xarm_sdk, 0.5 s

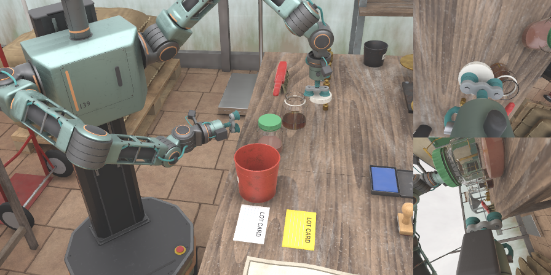R 359 345 923, 9 100 -3, -1 -3 -100, 40. L 472 570 992, 2 1 -100, -69 -73 -2, 0. Camera 1348 -309 1711, -72 39 -58, 52 85 -8
right.set_servo_cartesian([359.3, 344.6, 923.3, -91.7, 0.2, -5.0])
right.set_gripper_position(850)
left.set_servo_cartesian([471.9, 570.0, 992.4, -179.0, -0.4, -43.3])
left.set_gripper_position(0)

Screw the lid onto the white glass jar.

right.set_servo_cartesian([359.0, 344.8, 923.4, -91.7, 0.2, -5.0])
left.set_servo_cartesian([409.7, 523.4, 1005.5, -180.1, 0.0, 6.0])
